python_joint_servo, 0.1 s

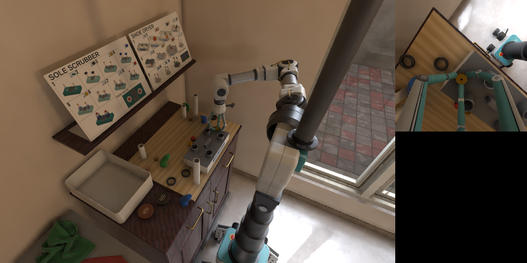R joints 66 82 -79 112 -99 79 112, 388 -378 91, 1 -1 -100, -15 99 -1, 23, tips 0 -17 199, 17 9 199, -15 9 199. Torso joints 496. Base. Camera 44 551 1019, 33 -64 -69, -89 -46 0
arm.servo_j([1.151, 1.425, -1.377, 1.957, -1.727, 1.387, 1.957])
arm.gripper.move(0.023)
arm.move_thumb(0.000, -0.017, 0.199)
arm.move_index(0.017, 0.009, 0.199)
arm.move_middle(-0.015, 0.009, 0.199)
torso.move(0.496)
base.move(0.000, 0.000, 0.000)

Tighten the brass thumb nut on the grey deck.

arm.servo_j([1.129, 1.425, -1.351, 1.955, -1.727, 1.393, 2.520])
arm.gripper.move(0.008)
arm.move_thumb(0.000, -0.004, 0.195)
arm.move_index(-0.003, -0.001, 0.192)
arm.move_middle(0.002, -0.002, 0.191)
